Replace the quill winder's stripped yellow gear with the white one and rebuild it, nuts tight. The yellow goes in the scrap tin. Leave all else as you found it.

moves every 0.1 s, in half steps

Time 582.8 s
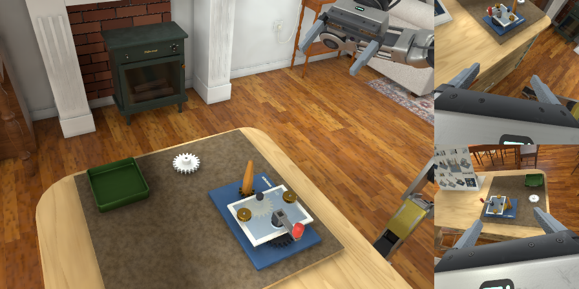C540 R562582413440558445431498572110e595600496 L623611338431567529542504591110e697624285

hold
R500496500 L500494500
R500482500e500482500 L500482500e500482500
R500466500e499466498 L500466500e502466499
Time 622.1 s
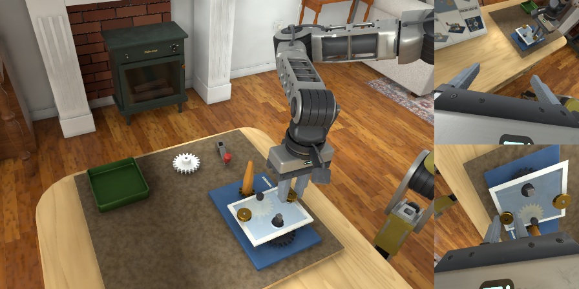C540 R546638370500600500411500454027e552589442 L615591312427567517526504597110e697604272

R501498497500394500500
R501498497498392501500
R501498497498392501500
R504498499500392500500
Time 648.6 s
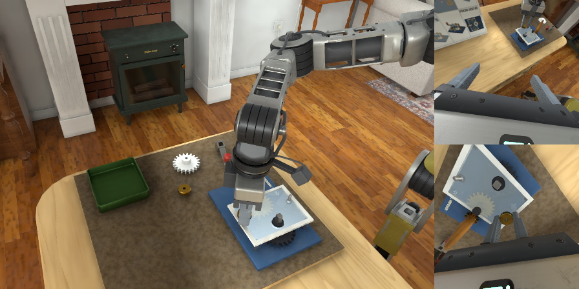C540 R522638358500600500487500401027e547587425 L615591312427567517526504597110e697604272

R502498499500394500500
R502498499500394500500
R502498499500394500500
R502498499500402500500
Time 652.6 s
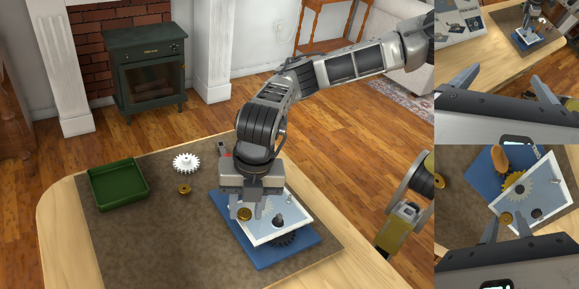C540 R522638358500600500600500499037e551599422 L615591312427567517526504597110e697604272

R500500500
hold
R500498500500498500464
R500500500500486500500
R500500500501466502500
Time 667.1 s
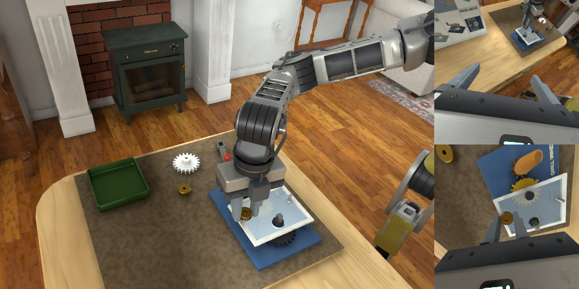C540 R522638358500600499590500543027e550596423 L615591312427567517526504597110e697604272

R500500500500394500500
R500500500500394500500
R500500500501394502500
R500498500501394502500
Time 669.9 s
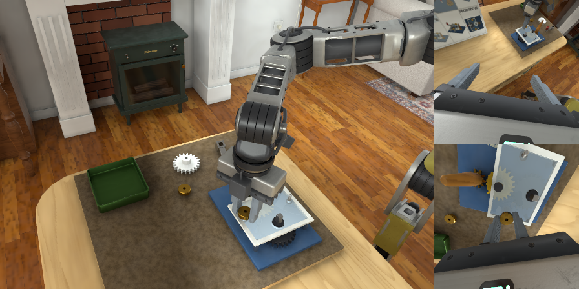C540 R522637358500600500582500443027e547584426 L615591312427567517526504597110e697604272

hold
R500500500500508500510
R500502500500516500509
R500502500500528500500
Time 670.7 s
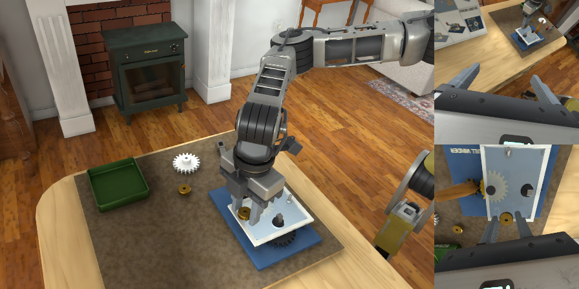C540 R522638358500600500566500425036e547585426 L615591312427567517526504597110e697604272

hold
hold
hold
R500500500500494500464
R500500500500484500500
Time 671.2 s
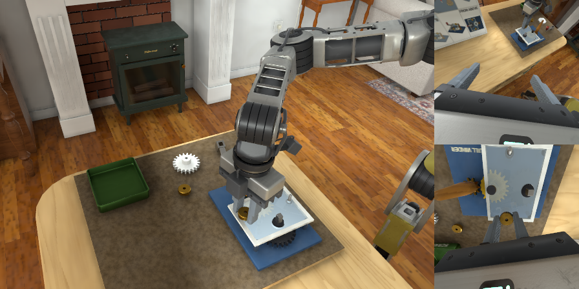C540 R522638358500600500569500427027e547585426 L615591312427567517526504597110e697604272

R500500500500472500500
R500498500500464500500
R500496500500474500500
R500494500
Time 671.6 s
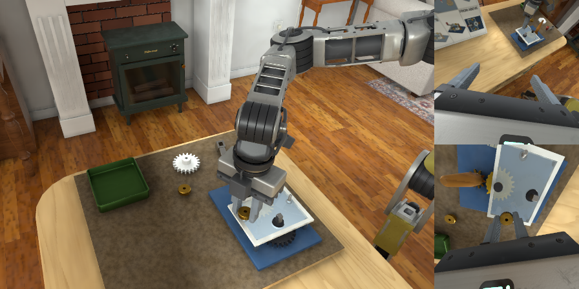C540 R522637358500600500582500442027e547584426 L615591312427567517526504597110e697604272

hold
hold
hold
R500486500
R500474500500502500500
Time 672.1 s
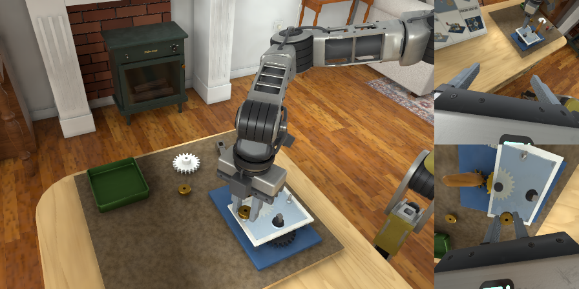C540 R522636358500600500582500442027e547584426 L615591312427567517526504597110e697604272

R493472504500512500500
R485478507500522500500
R475488508500530500500
R468498510500534500500
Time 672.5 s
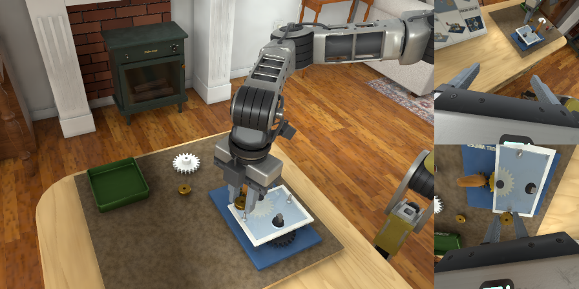C540 R519631359500600500572500431027e546582426 L615591312427567517526504597110e697604272

R466504513500536500500
R464508514500536500500
R464512514501536502500
R466514513501536502500
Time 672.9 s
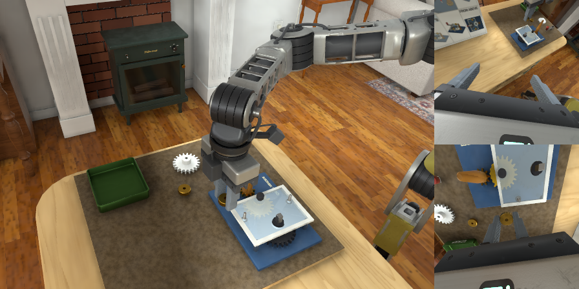C540 R512633362500600500551500414027e546582425 L615591312427567517526504597110e697604272

R468514512500536500500
R468516512500536500500
R468518512500536500500
R468518512500536500500
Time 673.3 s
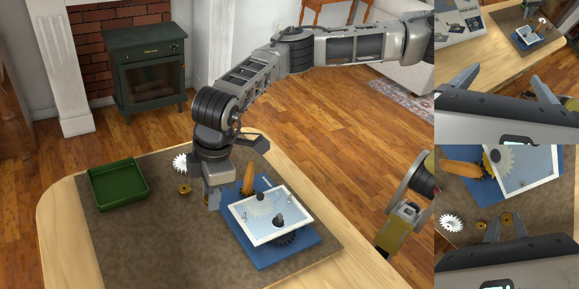C540 R505636365500600500526500403027e546583424 L615591312427567517526504597110e697604272

R470520510500536500500
R471522509501534502500
R474524511501534502500
R476526510498534501500
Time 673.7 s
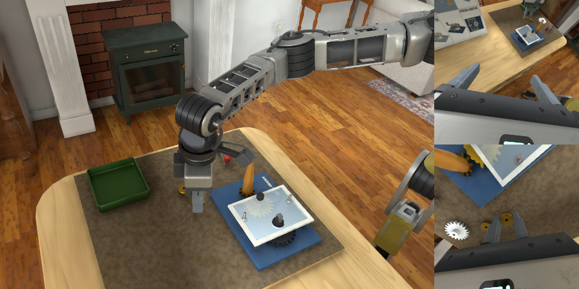C540 R499641367500600501500501400027e547585421 L615591312427567517526504597110e697604272

R483526506498532501500
R489524504500526500500
R496520501
R498518501500504500500
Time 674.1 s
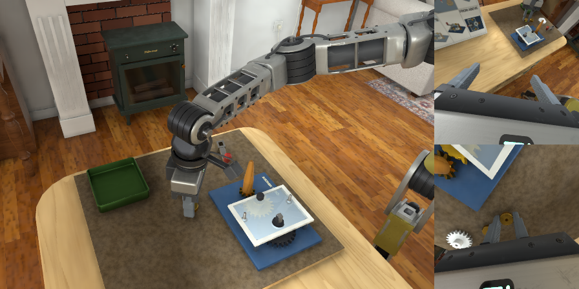C540 R496646368500600500482500402027e547587419 L615591312427567517526504597110e697604272

R500514500
R500510500
hold
hold
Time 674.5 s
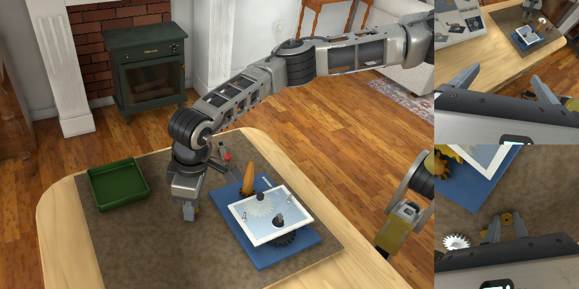C540 R496649368500600500481500402027e547587419 L615591312427567517526504597110e697604272

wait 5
R501500502500500500515
hold
hold
hold
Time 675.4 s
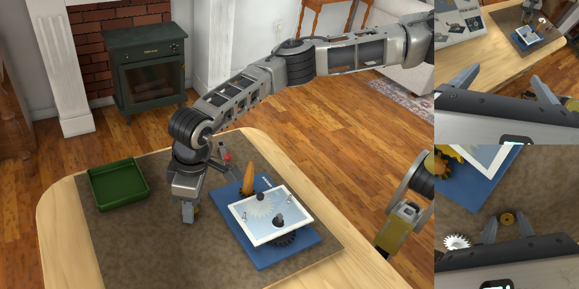C540 R496649368500600500481500402042e547587419 L615591312427567517526504597110e697604272

R500500500500512500500
R500500500500534500500
R500500500500560500500
R500500500500584500500
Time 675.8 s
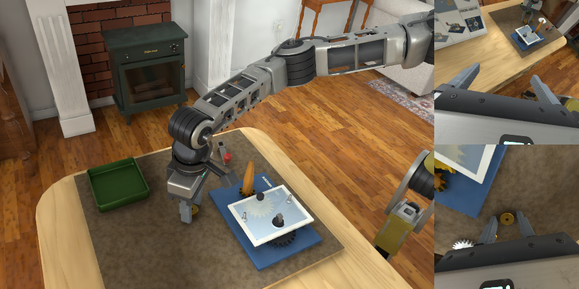C540 R496649369500600500458500409042e547588419 L615591312427567517526504597110e697604272

R500500500500598500500
R500500500500600500500
R499500498500600500500
R499500498500602500500
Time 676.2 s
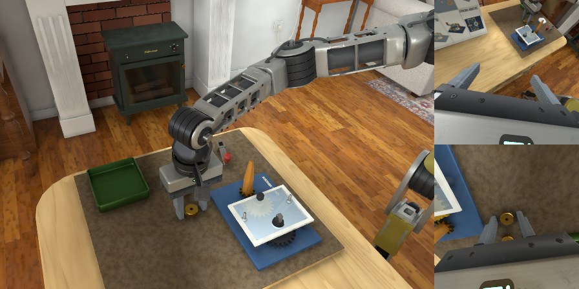C540 R496649368500600500408500461042e547588419 L615591312427567517526504597110e697604272

R500496500500580500500
R501490502500540500500
R500480500
R500472500
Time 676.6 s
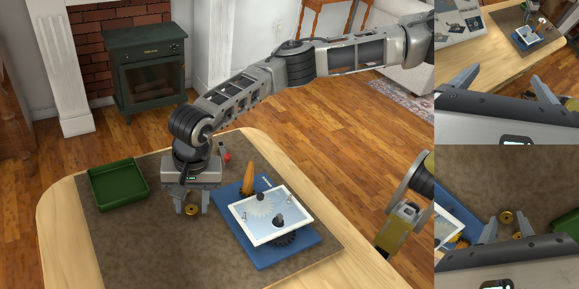C540 R496647368500600500400500497042e547588419 L615591312427567517526504597110e697604272

R505466496496504499486
R515466493489516499500
R524470490485526500500
R532474490482530502500
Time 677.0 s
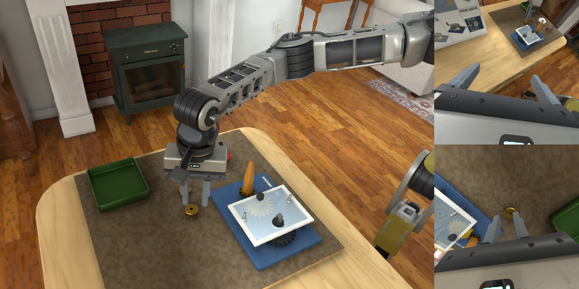C540 R499640367499600493400500507028e547586424 L615591312427567517526504597110e697604272

R537476486482532502500
R540480487482532502500
R540482487480532504500
R541482489481532506500
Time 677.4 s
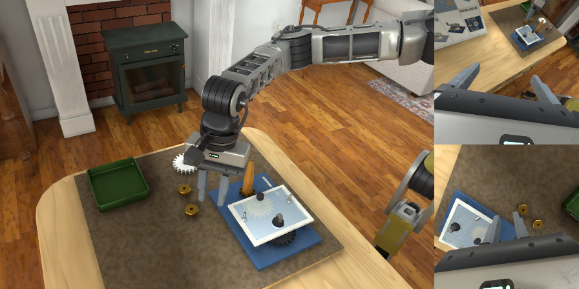C540 R507635364493598480405500531028e549587436 L615591312427567517526504597110e697604272

R541484489483532506500
R539486490483532507500
R540488493483532507500
R541488495482532510500
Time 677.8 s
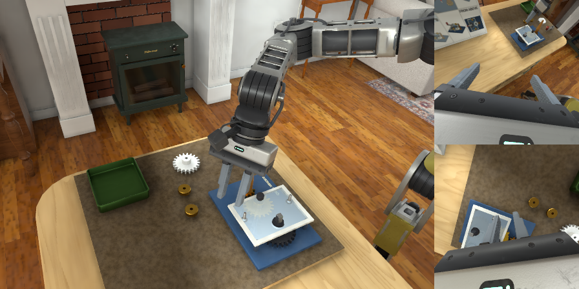C540 R516632362481594471415499553028e552586445 L615591312427567517526504597110e697604272

R541488497482534510500
R542492499485532511500
R540494506487532511500
R538498513487532513500
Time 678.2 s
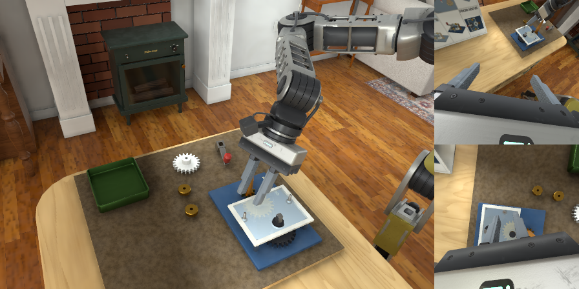C540 R525630362466588467430500572028e555584452 L615591312427567517526504597110e697604272

R530502522487532513500
R521508527489530512500
R511510526493524511500
R504508520496516508500
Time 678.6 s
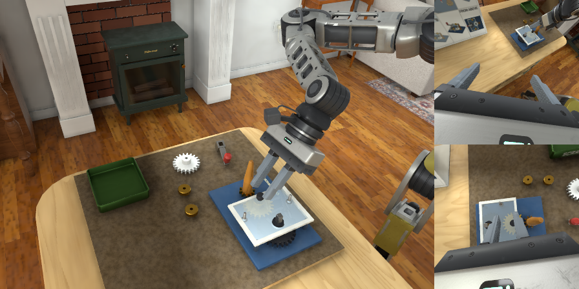C540 R530631367451581469447500585028e557584456 L615591312427567517526504597110e697604272

R500506515497510505500
R499504509499506503500
R497502505
hold
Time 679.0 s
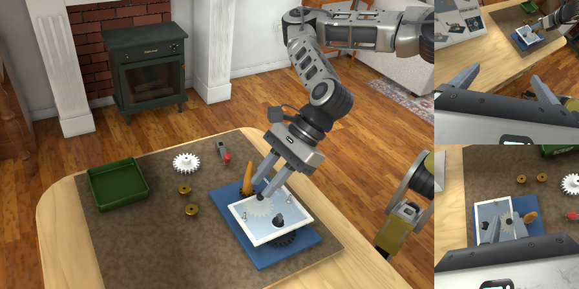C540 R530631369447580471451500587028e558583457 L615591312427567517526504597110e697604272

hold
hold
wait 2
R500508500
R501516502
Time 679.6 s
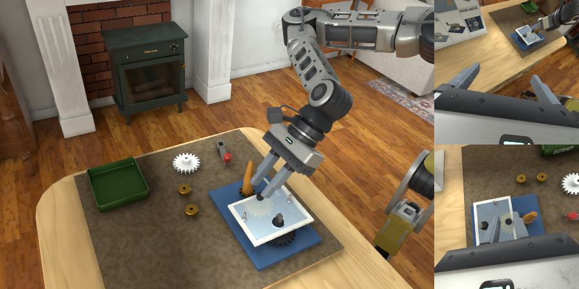C540 R530632370447580471451500587028e558583457 L615591312427567517526504597110e697604272

R503522501
R501522502
R500520500
R500516500
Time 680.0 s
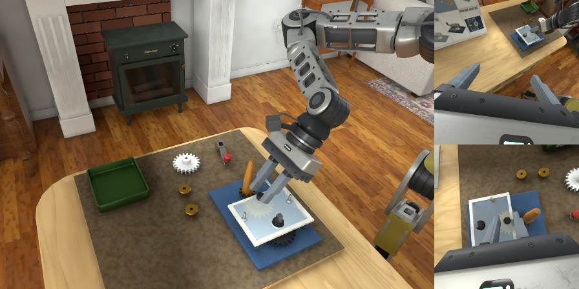C540 R530637370447580471451500587028e558585457 L615591312427567517526504597110e697604272

hold
R500502500
hold
R500500500500500500472
hold
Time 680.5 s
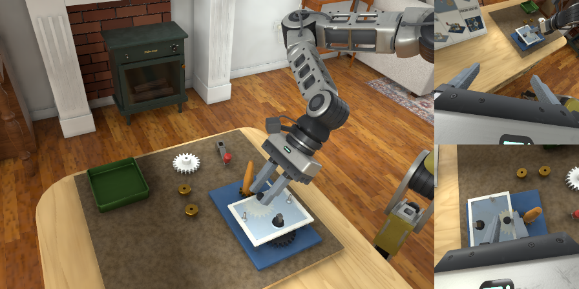C540 R530638370447580471451500587019e558585457 L615591312427567517526504597110e697604272

hold
hold
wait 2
R500492500
R500482500
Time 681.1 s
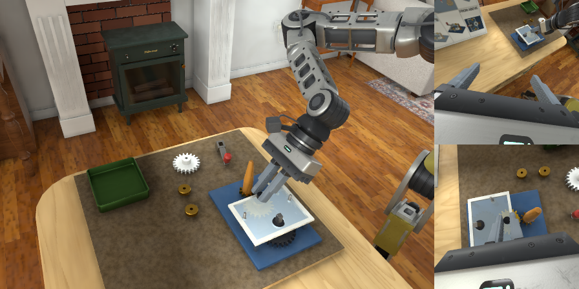C540 R530637370447580471451500587015e558585457 L615591312427567517526504597110e697604272

R500474500
R500472500
R500470500
R495470497
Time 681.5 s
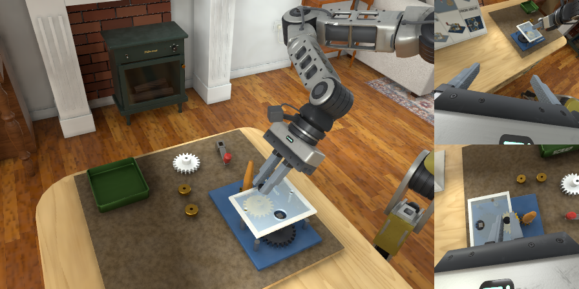C540 R530631370447580471451500587015e558583458 L615591312427567517526504597110e697604272

R479468488
R457468476
R431480461
R412496449
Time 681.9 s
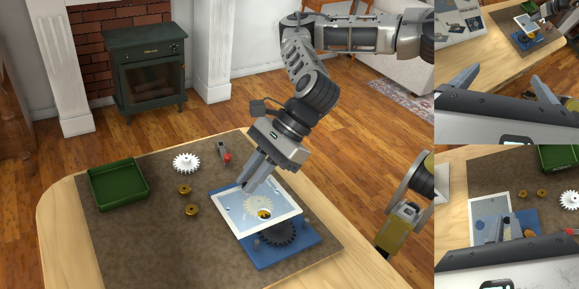C540 R518626364448580471451500587015e555585453 L615591312427567516526504597110e697604272

R404512445
R405526447499500503500
R413544450
R423558456
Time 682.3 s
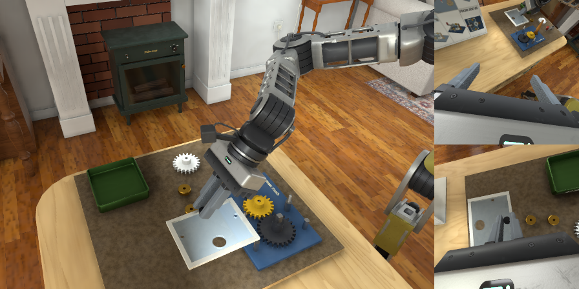C540 R501631354447580471451500587015e551592438 L615591312427567516526504597110e697604272

R446568469
R469568483501498502500
R488552495
R498530501
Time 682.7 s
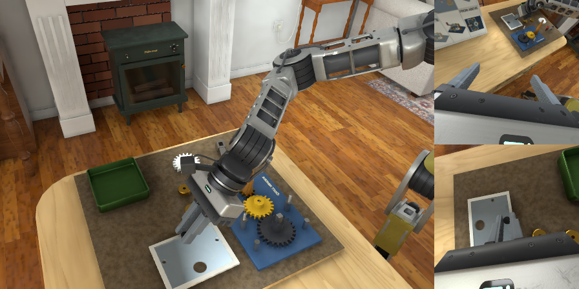C540 R493645349447580471451499587015e552598431 L615591312427567517526504597110e697604272

R500516500
R500510500
hold
hold
hold
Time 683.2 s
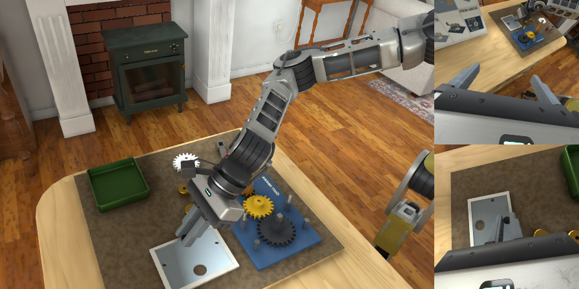C540 R493647349447580471451499587015e552599431 L615591312427567517526504597110e697604272

R500500500500500500514
hold
hold
hold
R500496500
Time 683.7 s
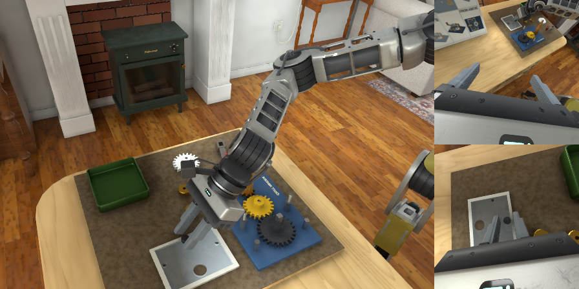C540 R493647349447580471451499587029e552599431 L615591312427567517526504597110e697604272

R500488500
R500478500
R500470500
R506456504498506501506
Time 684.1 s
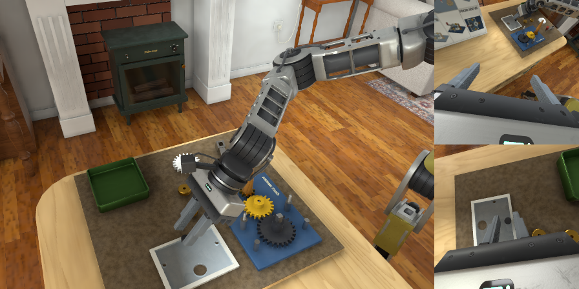C540 R493642349447580471451499587029e552597431 L615591312427567517526504597110e697604272

R519438513499514503500
R540436525499520503500
R565448540499524503500
R586472550497526505500
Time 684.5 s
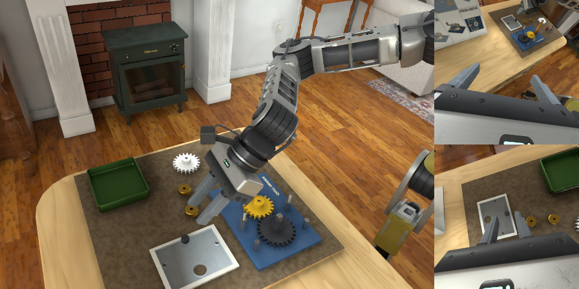C540 R499631353443578476460499592035e551594436 L615591312427567517526504597110e697604272

R595492553497528505500e509492541
R596510555499528504500
R591524555499528504500
R578534546501524502500
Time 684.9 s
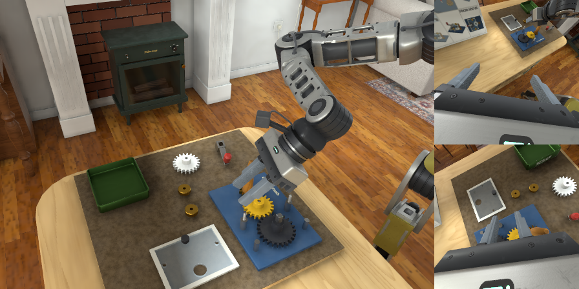C540 R521631366435575488482500598035e554594444 L615591312427567517526504597110e697604272

R555534533501518502500
R533530519501512502500
R515520508
R505510503
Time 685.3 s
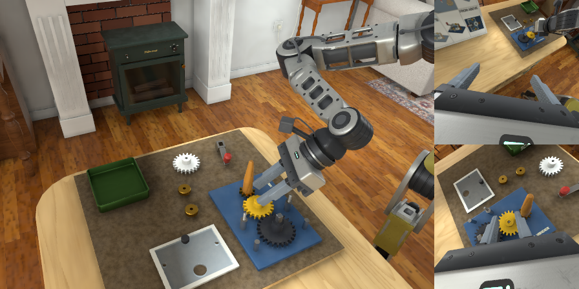C540 R530636370433574494491500600035e555597445 L615591312427567517526504597110e697604272

hold
R500502500500502500500
hold
hold
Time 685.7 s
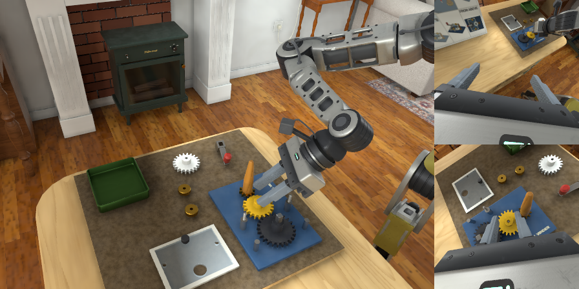C540 R530637370433574495492500600035e556597444 L615591312427567517526504597110e697604272

hold
R498512501
R497524499
R499528498
